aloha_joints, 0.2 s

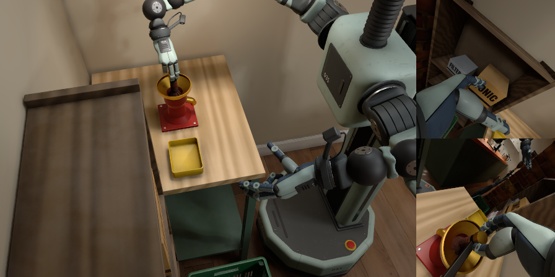R joints 124 25 17 62 -25 -72 -82, 570 -211 1007, 0 0 -100, -12 99 0, 24, tips 12 21 105, 20 57 105, 5 57 105, -8 34 48. L joints 157 94 72 129 68 -3 35, 452 312 1197, 57 -79 -22, -71 -61 35, 81, tips 13 11 103, 20 -89 104, 5 -89 105, -9 -33 56. Torso joints 700. Base. Camera 622 716 1833, -11 -61 -78, -98 20 -2
[2.747, 1.644, 1.257, 2.243, 1.188, -0.044, 0.608, 1.00, 0.013, 0.011, 0.103, 0.020, -0.089, 0.104, 0.005, -0.089, 0.105, -0.009, -0.033, 0.056, 2.165, 0.434, 0.302, 1.078, -0.435, -1.263, -1.431, 0.29, 0.012, 0.021, 0.105, 0.020, 0.057, 0.105, 0.005, 0.057, 0.105, -0.008, 0.034, 0.048, 0.700, 0.000, 0.000, 0.000]

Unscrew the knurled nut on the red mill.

[2.745, 1.643, 1.256, 2.242, 1.186, -0.044, 0.607, 1.00, 0.013, 0.010, 0.103, 0.020, -0.089, 0.104, 0.005, -0.089, 0.105, -0.009, -0.033, 0.056, 2.360, 0.480, 0.231, 1.404, -0.218, -0.849, -1.259, 0.31, 0.012, 0.020, 0.104, 0.020, 0.059, 0.105, 0.005, 0.060, 0.105, -0.008, 0.035, 0.047, 0.700, 0.000, 0.000, 0.000]
